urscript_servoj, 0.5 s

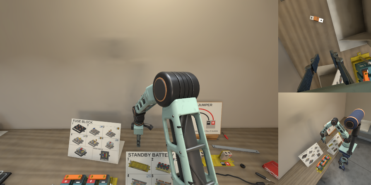R joints -10 31 9 110 -7 40 -64, 471 137 167, 0 0 -100, -100 6 0, 46. Torso joints 450. Base. Camera 12 135 797, 90 0 -44, 0 -100 0
servoj([-0.1727, 0.5427, 0.1567, 1.9167, -0.1209, 0.6911, -1.1118])
rq_move(170)
set_torso([0.450])
set_base([0.000, 0.000, 0.0000])

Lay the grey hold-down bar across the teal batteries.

servoj([-0.1706, 0.5428, 0.1258, 1.9098, -0.0989, 0.6953, -1.1487])
set_base([0.000, 0.000, -0.0001])
